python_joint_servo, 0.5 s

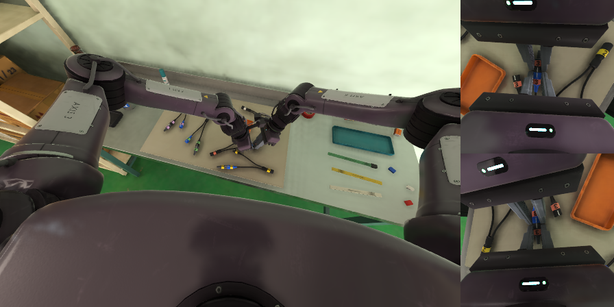R joints 87 27 -115 82 -49 22 45, 487 -57 20, -17 39 -91, 97 24 -8, 15. L joints 85 23 -114 96 -39 -10 82, 479 -29 19, 18 -38 -91, -96 -26 -8, 16. Torso joints 758. Base. Camera 120 9 627, 45 7 -89, 15 -99 0
right.servo_j([1.513, 0.480, -2.008, 1.429, -0.864, 0.376, 0.788])
right.gripper.move(0.015)
left.servo_j([1.480, 0.407, -1.994, 1.671, -0.679, -0.169, 1.430])
left.gripper.move(0.016)
torso.move(0.758)
base.move(0.000, 0.000, 0.000)

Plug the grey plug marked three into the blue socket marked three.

right.servo_j([1.523, 0.504, -2.034, 1.424, -0.826, 0.427, 0.762])
right.gripper.move(0.000)
left.servo_j([1.473, 0.456, -1.995, 1.707, -0.637, -0.176, 1.400])
left.gripper.move(0.000)
